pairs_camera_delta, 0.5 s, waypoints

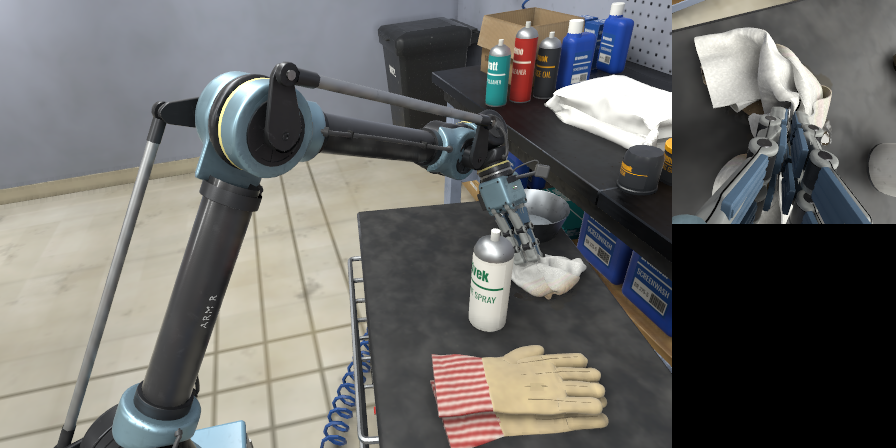R 376 57 947, 34 94 -4, -66 21 -72, 4. Camera 644, -10 -84 -54

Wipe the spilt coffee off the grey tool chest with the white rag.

position x=-28 y=+14 z=-15 rotation rx=+0.2 ry=+0.1 rz=+0.4 grip=-4
